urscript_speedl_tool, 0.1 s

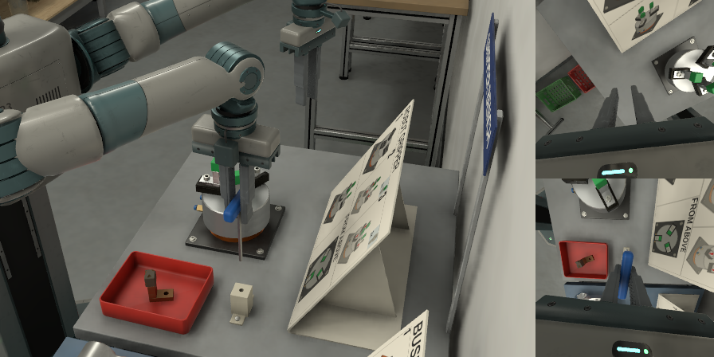R -51 664 827, 0 100 0, 93 0 -37, 17. L 80 650 1207, 0 100 0, -62 0 -78, 28. Base. Camera 877, 0 58 81, 100 0 0

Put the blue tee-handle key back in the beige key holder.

speedl(in_tool([-0.008, 0.012, 0.096, 0.06, 0.00, -0.07]), a=5) # right
rq_move(255) # right
speedl(in_tool([0.000, 0.000, 0.000, 0.00, 0.00, 0.00]), a=5) # left
rq_move(200) # left
set_base([0.000, 0.000, 0.00])
